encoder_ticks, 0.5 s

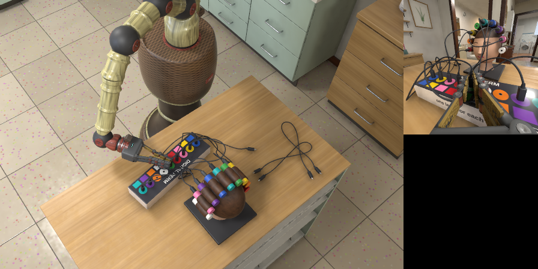R joints 83 53 30 69 77 89 27, 367 -554 932, 95 30 -13, 30 -95 0, 12. Torso joints 261. Base. Camera 959 -1203 2437, -31 46 -83, 81 58 2
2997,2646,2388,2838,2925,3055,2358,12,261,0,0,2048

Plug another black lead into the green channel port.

2997,2643,2389,2840,2924,3055,2358,27,261,0,0,2048
